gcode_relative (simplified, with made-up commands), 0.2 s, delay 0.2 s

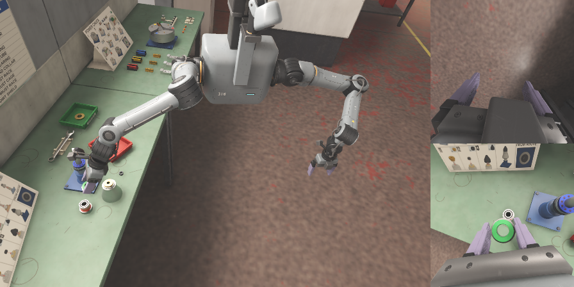R 460 -627 1088, 13 -46 -88, -96 -27 0, 49. L 298 444 917, 0 0 -100, 0 -100 0, 94. Base. Camera 1147 -259 2043, -68 12 -72, 9 99 8

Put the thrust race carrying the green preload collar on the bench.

T1 G91 G1 X15.5 Y8.4 Z-44.1 A0.1 B0.2 C2.6 S39.6
